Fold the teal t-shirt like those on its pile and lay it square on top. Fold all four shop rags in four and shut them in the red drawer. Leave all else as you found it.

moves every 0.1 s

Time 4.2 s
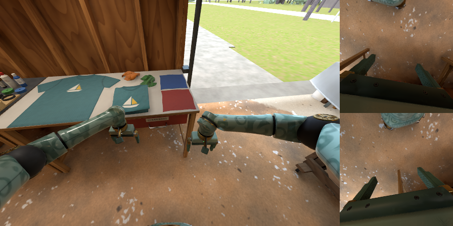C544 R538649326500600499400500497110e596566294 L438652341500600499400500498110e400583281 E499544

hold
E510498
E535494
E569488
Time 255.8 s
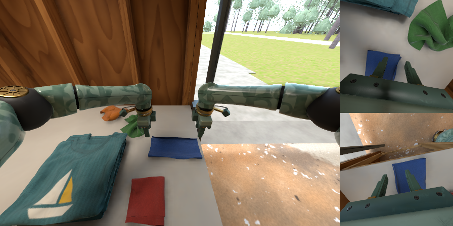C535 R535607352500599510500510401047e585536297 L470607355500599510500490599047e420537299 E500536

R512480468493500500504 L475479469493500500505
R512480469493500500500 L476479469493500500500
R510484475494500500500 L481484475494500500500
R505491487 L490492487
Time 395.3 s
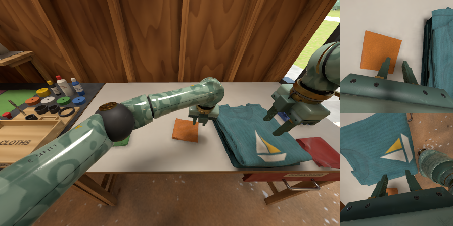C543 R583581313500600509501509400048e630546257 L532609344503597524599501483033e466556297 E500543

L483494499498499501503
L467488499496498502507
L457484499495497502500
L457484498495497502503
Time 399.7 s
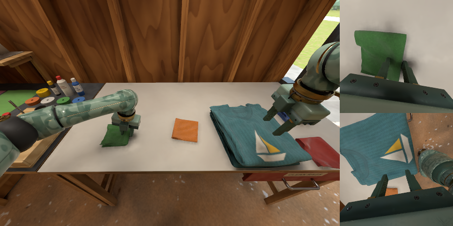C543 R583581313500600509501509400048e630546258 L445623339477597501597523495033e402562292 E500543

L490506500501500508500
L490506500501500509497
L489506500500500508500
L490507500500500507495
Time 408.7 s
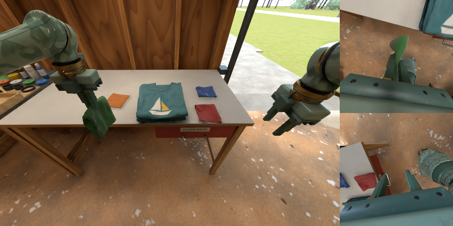C543 R583580312500600509501509400048e631546257 L430572330500600500600500500012e382535278 E500543

hold
hold
hold
hold
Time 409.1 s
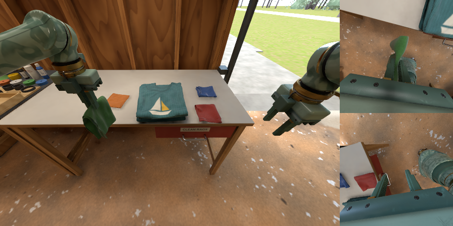C543 R583580312500600509501509400048e630546257 L430572330500600500600500500012e382535278 E500543

hold
hold
hold
hold
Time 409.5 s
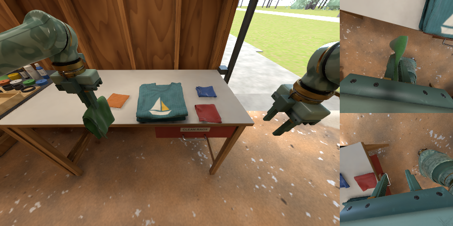C543 R583580312500600509501509400048e630546257 L430572330500600500600500500012e382535278 E500543

hold
hold
hold
hold
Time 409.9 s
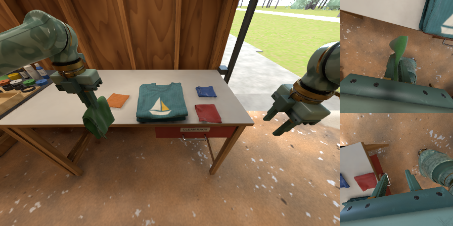C543 R583580312500600509501509400048e630546257 L430572330500600500600500500012e382535278 E500543

hold
hold
hold
hold
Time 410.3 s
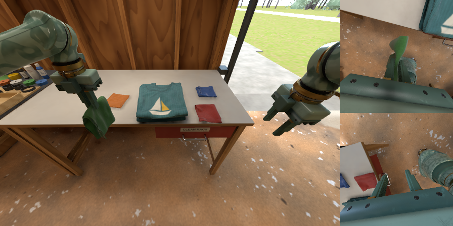C543 R583580312500600509501509400048e630546257 L430572330500600500600500500012e382535278 E500543

hold
hold
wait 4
R490514506505500500500
R479528512510500500500
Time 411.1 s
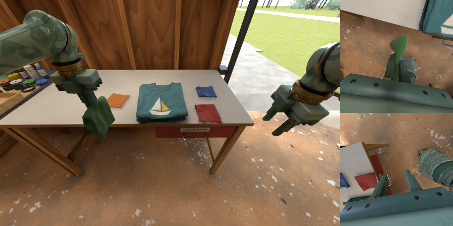C543 R583581313500600509500509400048e630547258 L430572330500600500600500500012e382535278 E500543

R474535515512500500500
R474534515512500500497
R474534514513500500500
R474534514513500500496
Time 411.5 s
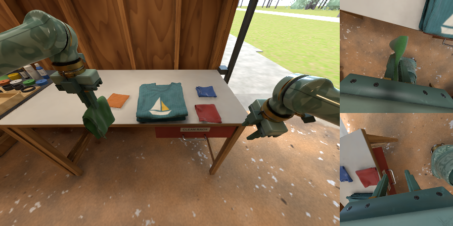C543 R572595319500597525501525403045e627555261 L430572330500600500600500500012e382535278 E500543

R474535514513500501500
R474535515513500501500
R474534515513500500500
R474534514513500500497
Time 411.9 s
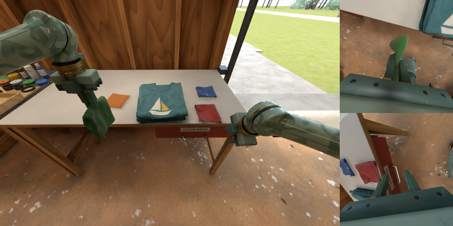C543 R562609325500591542500542409044e622567265 L430572330500600500600500500012e382535278 E500543

R474534514513500500500
R474534514513500500500
R474533514513500500500
R474534514512500500497
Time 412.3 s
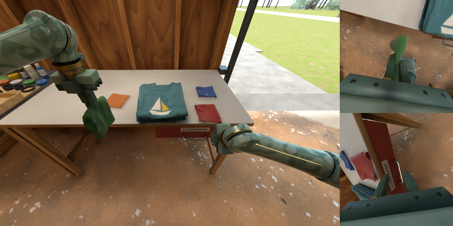C543 R551624331500582557501557418041e614580267 L430572330500600500600500500012e382535278 E500543

R474534514513500500500
R474533514513500500500
R474533513513500500500
R476531512512500501500
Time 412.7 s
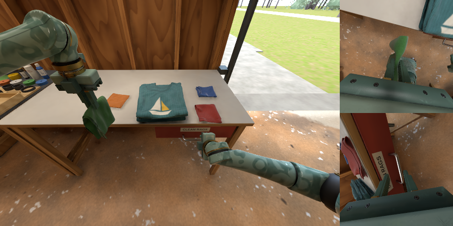C543 R540638337500571570501570429038e604592268 L430572330500600500600500500012e382535278 E500543

R485520507508500501500
R494507502503499500497
R499500500501500500497
R500499500500500500500
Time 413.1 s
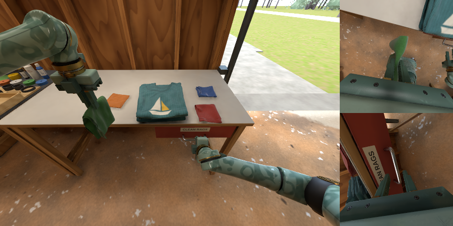C543 R535644340499564577500577436035e599596267 L430572330500600500600500500012e382535278 E500543

hold
hold
hold
hold
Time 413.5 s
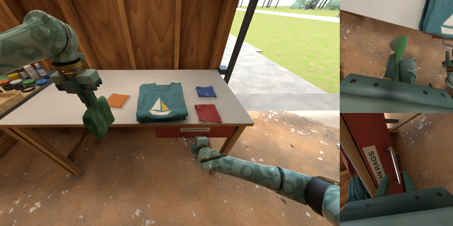C543 R535645340499564576500576436035e599595268 L430572330500600500600500500012e382535278 E500543

hold
R500504505
R500509511
R500511514
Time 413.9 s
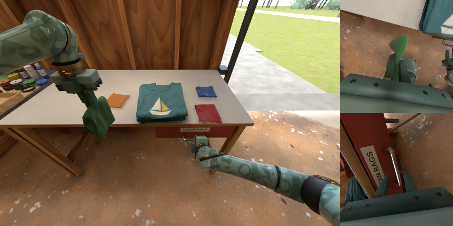C543 R535647343500564576500576436035e598596268 L430572330500600500600500500012e382535278 E500543

R500511514e493498508
R500510514
R500510514
R500510514
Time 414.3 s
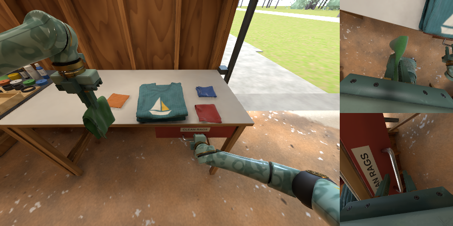C543 R535652349500564576500576436035e595595271 L430573330500600500600500500012e382535278 E500543

R500510513
R500506507
R500502502
hold
R500499499500500500465
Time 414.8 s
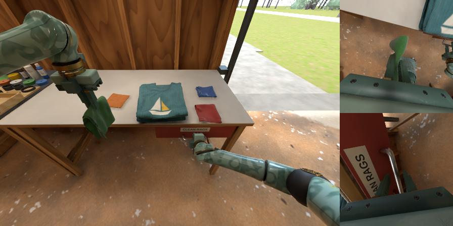C543 R535654352500564576500576436035e593596273 L430573330500600500600500500012e382535278 E500543

hold
hold
hold
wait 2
R500498498
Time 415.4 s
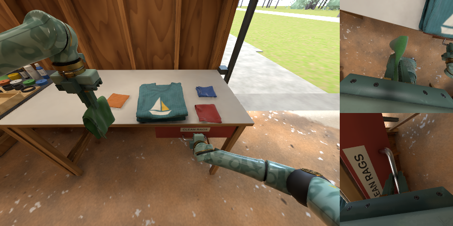C543 R535655351500565576501576435012e593596273 L430573330500600500600500500012e382535278 E500543

R500498495
R500498492
R500498489
R500498484
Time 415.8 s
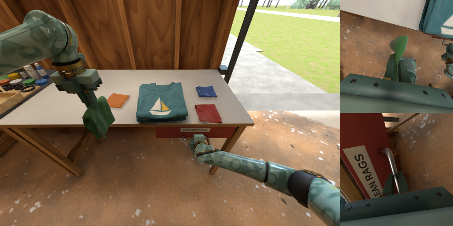C543 R535654350500564577501577436012e593596271 L430573330500600500600500500012e382535278 E500543

R500498480
R500498478
R500498478
R500498479
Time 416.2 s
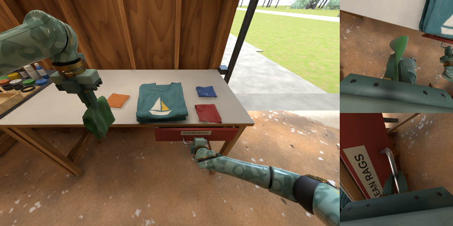C543 R535654344500564577501577436012e596597268 L430573330500600500600500500012e382535278 E500543

R500498480
R500498485
hold
hold
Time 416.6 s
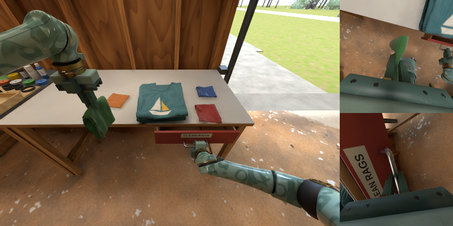C543 R535654340500564577501577436012e597598266 L430573330500600500600500500012e382535278 E500543

R500498484e505500496
R500499475
R500499469498500501500
R500499469
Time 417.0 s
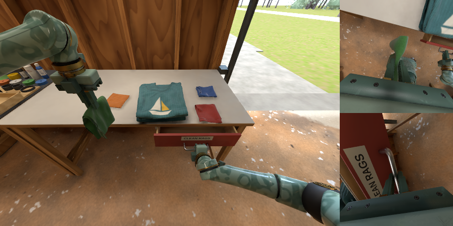C543 R535654334500565576501576436012e599598264 L430573330500600500600500500012e382535278 E500543

R500499470498501501500
R500499470498501501500
R500499470498500501500
R500499470498500501500
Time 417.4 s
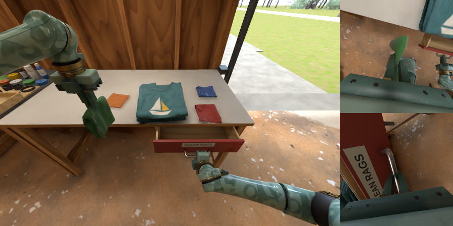C543 R535654324500566575501575434012e601600259 L430573330500600500600500500012e382535278 E500543

R500500470498500501500e507501489
R500500469498500501500
R500500469497500501500
R500500470
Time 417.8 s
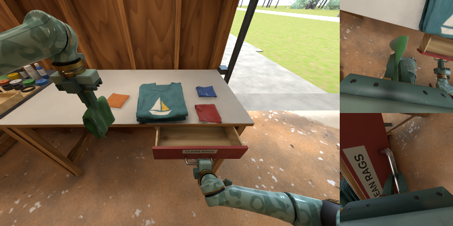C543 R535654315500567574501574433012e603601254 L430573330500600500600500500012e382535278 E500543

R500500470
R500500469498500501500
R500500469497500501500
R500500471
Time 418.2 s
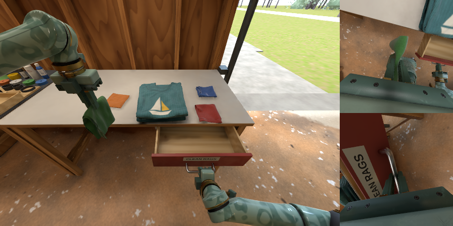C543 R535654305500568573501573432012e605602249 L430573330500600500600500500012e382535278 E500543

R500500479
hold
hold
hold
R500501486497501501500
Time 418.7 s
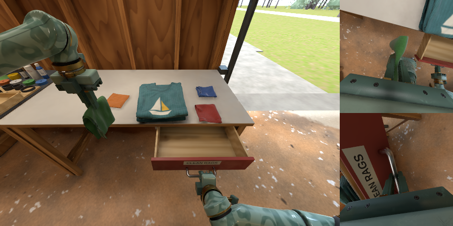C543 R535654302500568573501573432012e605603247 L430573330500600500600500500012e382535278 E500543

R500501480495501501500e502500495
R500501476495500501500
R500501477495500501500
R500502476495500501500
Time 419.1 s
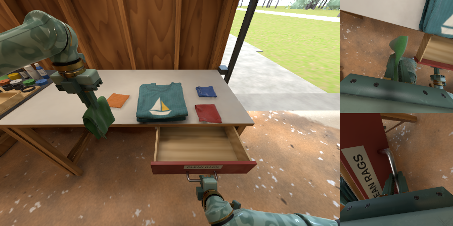C543 R536654296500572570501570428012e606603245 L430573330500600500600500500012e382535278 E500543

R500502476495500501500
R500502476494500501500
R500502477494500501500
R500502483
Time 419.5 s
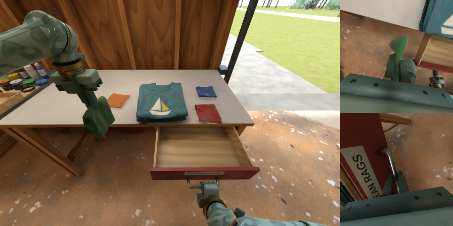C543 R536654289500575566501566425012e606604242 L430573330500600500600500500012e382535278 E500543

hold
hold
hold
R500502494498501501510
R500502495498501501522
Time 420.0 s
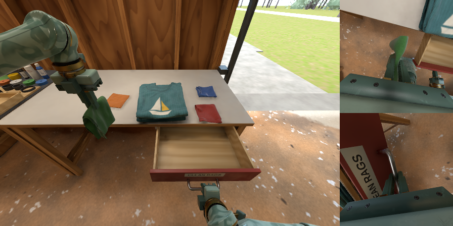C543 R536654288500576566501566424012e606604242 L430573330500600500600500500012e382535278 E500543

R500501497
R500498502
R500493497
R500487490
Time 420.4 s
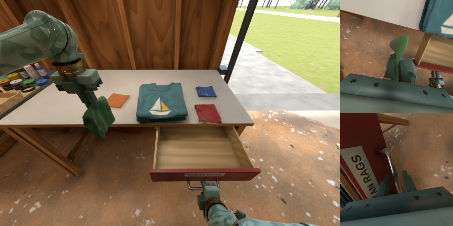C543 R535654288500577564500564423034e606604241 L430573330500600500600500500012e382535278 E500543

R501484486
R501485487500500500503e502499496
R500491492
hold
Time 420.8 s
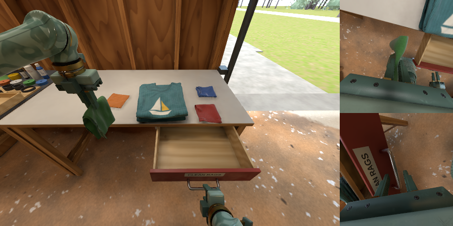C543 R536648283500577564500564423037e608604239 L430573330500600500600500500012e382535278 E500543

hold
R500499499
hold
hold
hold
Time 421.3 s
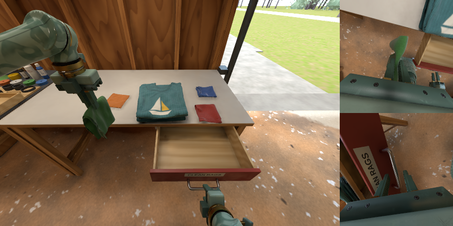C543 R536648283500577564500564423037e607604239 L430573330500600500600500500012e382535278 E500543

R502493503494498499500 L505501495500500501500
R503485505488496498504 L509502490
R504480506485496498500 L512503487500500502500
R504480506484496498500 L512503487500500502500
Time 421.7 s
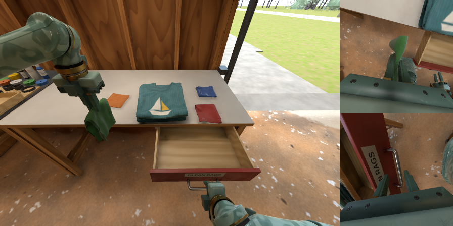C543 R537643284499585553505553415041e608602242 L433573326499600500600501501012e382535278 E500543

R504480505484496498503 L512503487500500502500
R503480505484495498505 L512503487
R503480505484495498500 L512503487500500502500
R504480505485496498500 L511503488
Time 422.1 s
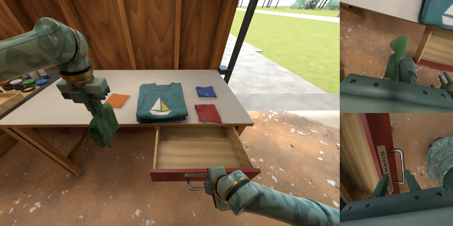C543 R538635287499594533512533406046e606601251 L438575321496600500600504501012e384534279 E500543

R504480504485496498500 L512503488500501502500
R503480505485494498500 L512503487
R502480512490489499500 L512502487500500502500
R500481519495485500503 L511502487
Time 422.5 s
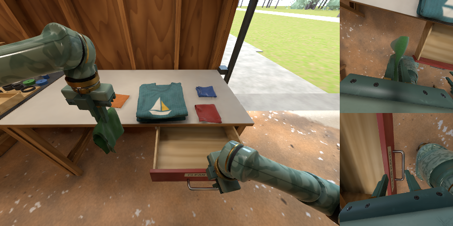C543 R540627289500599516520516403046e606593263 L442576317493600501600507500012e385533281 E500543

R498482523499482500500 L512502487499500502500
R498482524500481500500 L512503487499500502500
R498481525500480500500 L512503487500500502500
R499481524500481500500e493494513 L512503487500500502500
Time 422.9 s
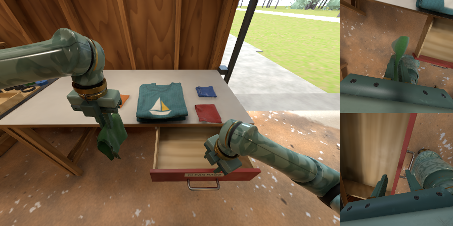C543 R539619300496599513547513413049e605589269 L448578311490599500599510500012e388531283 E500543

R499481524500481501500 L511502487
R499482524500481501500 L512502487500500501500
R498482524500481500500 L512503487500500502500
R498482524500481500500e496484517 L512503487
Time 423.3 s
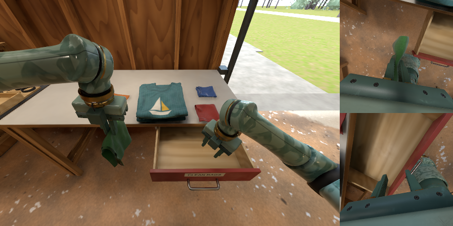C543 R538611311492599510569513429049e601586275 L453579306487599500599513500012e391529285 E500543

R499481524500481500500e497481517 L511503487500500502500
R499481524501481500500e494485515 L512502487500500502500
R498481523501481501500e492487514 L512502487
R498482523500481501500e493484515 L512503487499500501500
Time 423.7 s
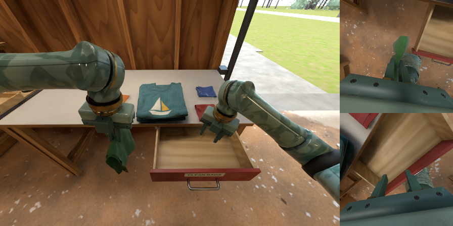C543 R538604321489599507586513451049e599579282 L458580301484599500599516500012e396527288 E500543

R499482524500481500500 L511503487500500502500
R499481524500481500500e490483515 L512503487500501502500
R499481524500481501500e491482514 L512502487500501502500
R499481523501481501500e490481514 L512502487
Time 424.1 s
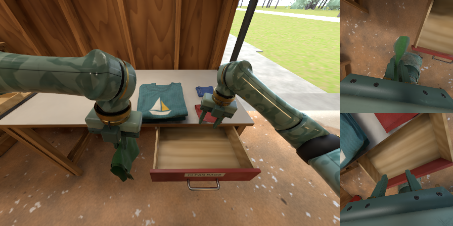C543 R537596331487599503596513476049e595572288 L463582296482598500598519499012e401525291 E500543

R499482524501481500500e489481513 L511502487500500502500
R499483522501482500500e489480512 L510502488
R499489514500489500500e493486508 L507502492
hold
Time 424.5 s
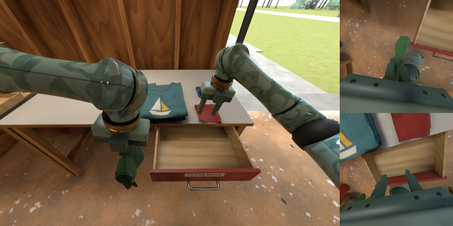C543 R537590340486599499599514499049e591564293 L467583292480598501598521500012e406524293 E500543

R500499500
R501499499501500500500
L500499499
hold
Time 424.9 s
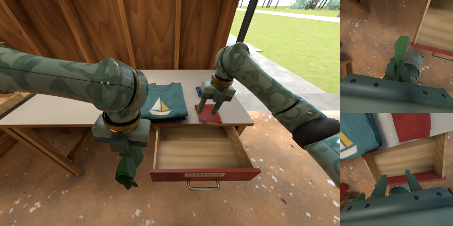C543 R537590340486599500599514500049e591564293 L467583291480598500598520500012e406524293 E500543

hold
B502498500
B505496500
R500500500 L501500500500500501500 B508493500
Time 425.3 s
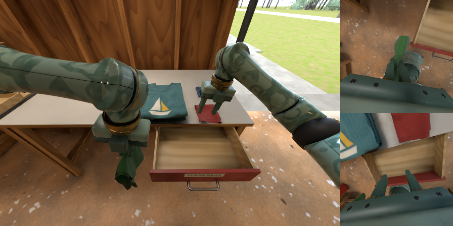C543 R537590340486599500599514500049e592564293 L467583291480598501598520500012e407524293 E500543

B511489500
L500499500 B515486501
B518484501
B520482501
